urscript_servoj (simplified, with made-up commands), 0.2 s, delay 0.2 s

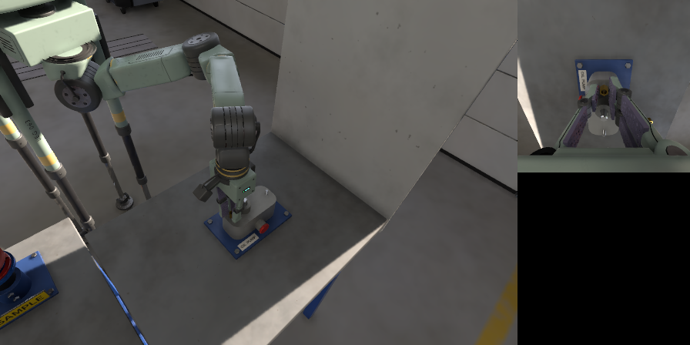R joints -39 107 84 84 73 98 57, 779 -51 931, 0 0 -100, -97 25 0, 17. Torso joints 589. Base. Camera 1012 -368 1501, -32 59 -74, 83 55 7
servoj([-0.6786, 1.8712, 1.4593, 1.4722, 1.2820, 1.7089, 0.9960])
rq_move(219)
set_torso([0.589])
set_base([0.000, 0.000, 0.0000])

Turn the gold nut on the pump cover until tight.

servoj([-0.6764, 1.9290, 1.4889, 1.4481, 1.2227, 1.6939, 0.4693])
set_base([0.000, 0.000, 0.0001])
